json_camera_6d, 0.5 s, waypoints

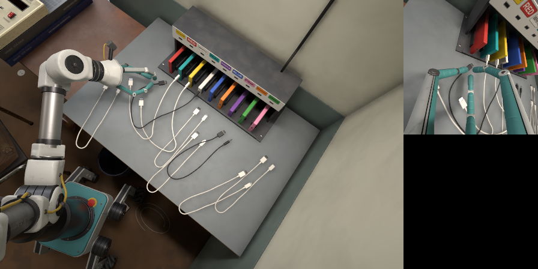R -179 -194 880, 59 -6 81, 60 71 -38, 13, tips 0 -14 199, 10 6 199, -12 6 199. Base. Camera 841, 8 -31 -95
{"arm": {"position": [-0.179, -0.194, 0.880], "rotation": [0.548, -0.703, -0.453, 0.597, 0.708, -0.376], "gripper": 0.013, "thumb": [0.000, -0.014, 0.199], "index": [0.010, 0.006, 0.199], "middle": [-0.012, 0.006, 0.199]}, "base": [0.000, 0.000, 0.000]}

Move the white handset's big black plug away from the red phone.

{"arm": {"position": [-0.154, -0.192, 0.913], "rotation": [0.561, -0.687, -0.461, 0.570, 0.725, -0.388], "gripper": 0.013, "thumb": [0.000, -0.014, 0.200], "index": [0.012, 0.006, 0.200], "middle": [-0.011, 0.007, 0.200]}, "base": [0.000, 0.000, 0.000]}
